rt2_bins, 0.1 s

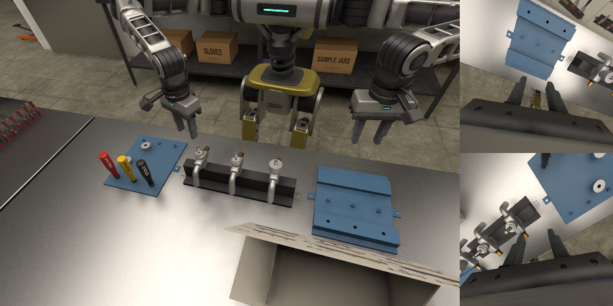R 461 -146 1016, 0 0 -100, -29 -96 0, 46. L 378 313 1057, 0 0 -100, 29 -96 0, 40. Base. Camera 896 223 1498, -60 -33 -73, -40 91 -8

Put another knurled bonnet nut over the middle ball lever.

0 127 109 126 129 127 132 149 128 128 128 128 128 128 162 128 128 128
